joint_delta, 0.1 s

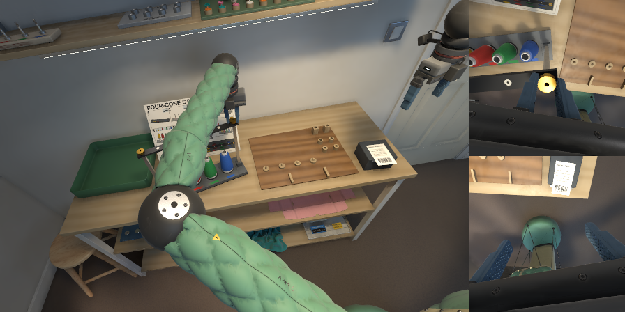R joints 148 49 -119 118 -51 90 -120, 580 -213 424, 0 0 -100, 0 -100 0, 110. L joints 116 36 -110 76 111 -91 16, 919 254 301, 0 0 -100, -36 -93 0, 26. Torso joints 574. Base. Camera 271 464 855, 64 -19 -75, -39 -91 -11

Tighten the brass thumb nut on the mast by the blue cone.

R500500500500501501500500 L488505523503483492260475
